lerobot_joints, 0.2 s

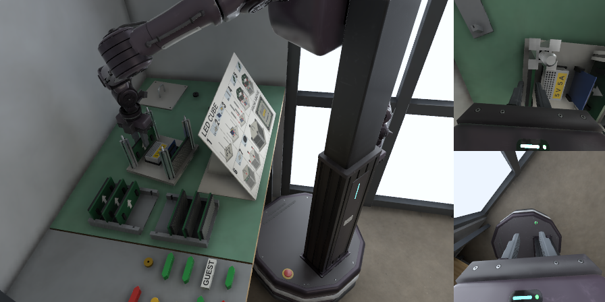R joints -2 15 -128 26 11 -15 -146, -40 -259 592, 0 0 -100, -100 0 0, 40. L joints 45 65 -81 73 -53 -7 34, 401 468 885, 0 1 -100, -86 -50 0, 24. Torso joints 940. Base. Camera -521 695 1724, 59 -37 -72, -59 -80 -8
{"right_j1.pos": -2.2, "right_j2.pos": 15.0, "right_j3.pos": -127.9, "right_j4.pos": 25.9, "right_j5.pos": 11.2, "right_j6.pos": -15.1, "right_j7.pos": -145.7, "right_grip.pos": 36, "left_j1.pos": 44.8, "left_j2.pos": 65.5, "left_j3.pos": -81.3, "left_j4.pos": 72.7, "left_j5.pos": -53.2, "left_j6.pos": -7.4, "left_j7.pos": 33.7, "left_grip.pos": 22, "t1.pos": 940.1, "forward.pos": 0.0, "left.pos": 0.0, "turn_left.pos": 0.0}

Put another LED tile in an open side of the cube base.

{"right_j1.pos": -2.2, "right_j2.pos": 14.9, "right_j3.pos": -127.9, "right_j4.pos": 25.8, "right_j5.pos": 11.1, "right_j6.pos": -15.0, "right_j7.pos": -145.7, "right_grip.pos": 37, "left_j1.pos": 45.0, "left_j2.pos": 65.9, "left_j3.pos": -81.1, "left_j4.pos": 73.3, "left_j5.pos": -53.7, "left_j6.pos": -7.5, "left_j7.pos": 33.9, "left_grip.pos": 22, "t1.pos": 940.2, "forward.pos": -0.1, "left.pos": 0.0, "turn_left.pos": 0.0}
